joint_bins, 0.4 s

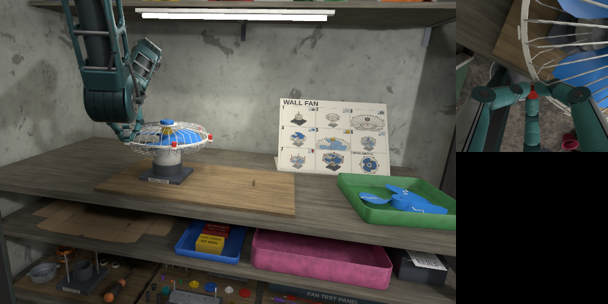R joints -58 13 106 40 -105 117, 220 344 167, 0 -1 -100, 72 -69 1, 8, tips 0 -11 151, 11 6 151, -11 6 151. Torso joints 835. Base. Camera 13 -514 370, 53 81 -27, 84 -54 5

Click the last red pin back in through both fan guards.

128 128 127 128 128 128 48 128 128 128 128 129 128 128 129 129 128 128 128 128
